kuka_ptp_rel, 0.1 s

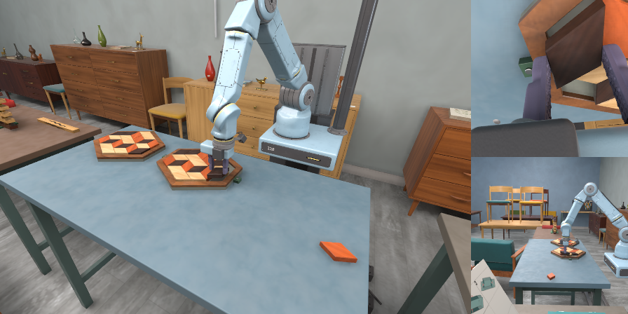R joints 21 37 9 119 -20 28 -9, 487 -106 59, 0 0 -100, 0 -100 0, 41. Torso joints 539. Base. Camera 1046 224 469, -78 -40 -49, -47 88 2

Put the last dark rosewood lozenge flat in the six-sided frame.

PTP_REL {A1 -0.19, A2 0.45, A3 -0.19, A4 0.01, A5 0.04, A6 -0.55, A7 0.29}
GRIP(32.0)
